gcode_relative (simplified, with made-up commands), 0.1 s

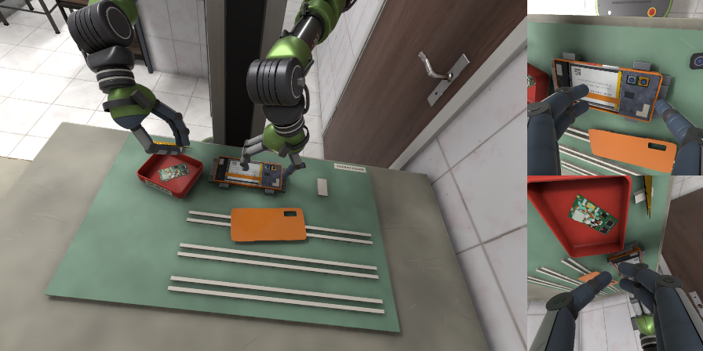R 441 -94 953, 8 63 -77, -96 26 11, 8, tips 0 -13 145, 12 12 147, -12 12 147. L 435 100 902, -1 -26 -96, 2 96 -26, 84, tips 0 60 144, 12 -41 146, -12 -41 147. Base. Camera 797 59 1388, -57 7 -82, -6 99 13

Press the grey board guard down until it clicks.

T1 G91 G1 X0.1 Y0.7 Z0.0 A0.0 B0.0 C0.0 S8.2
T2 G91 G1 X1.6 Y0.9 Z5.1 A-0.1 B-0.1 C-0.5 S96.0
T2 M100 (thumb) 0.0 -10.1 1.8
M100 (base) 0.1 0.3 0.0
